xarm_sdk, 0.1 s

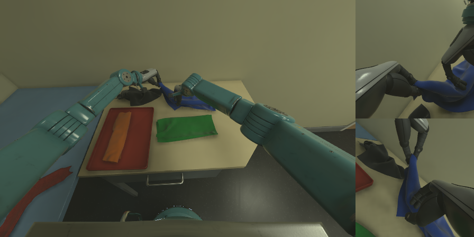R 660 3 857, 0 14 -99, 98 19 3, 21, tips 15 29 124, 21 65 125, 4 65 126. L 724 102 922, 29 -34 -89, -80 42 -42, 0, tips 15 -44 125, 23 -50 126, 5 -50 127. Base. Head 0 52. Camera 143 0 1360, 62 0 -78, 0 -100 0
right.set_servo_cartesian([660.4, 3.2, 856.7, 178.3, -7.7, 101.2])
right.set_gripper_position(188)
right.move_thumb(15.1, 28.7, 124.4)
right.move_index(21.2, 64.8, 125.3)
right.move_middle(4.5, 65.0, 125.7)
left.set_servo_cartesian([724.4, 101.9, 921.9, -154.7, -8.8, -122.1])
left.set_gripper_position(0)
left.move_thumb(14.5, -43.6, 125.2)
left.move_index(22.6, -50.4, 125.7)
left.move_middle(5.4, -50.1, 126.9)
base.move(0.0, 0.0, 0.0)
head.move(0.0, 51.5)

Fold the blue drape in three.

right.set_servo_cartesian([660.4, 3.2, 857.1, 178.3, -7.7, 101.1])
right.move_thumb(15.2, 28.2, 124.8)
right.move_index(21.1, 65.7, 125.7)
left.set_servo_cartesian([724.4, 102.0, 922.4, -154.7, -8.8, -122.1])
left.move_thumb(18.5, -72.9, 111.8)
left.move_index(18.7, -31.6, 116.8)
left.move_middle(5.3, -37.1, 119.7)
base.move(0.1, -0.1, 0.0)
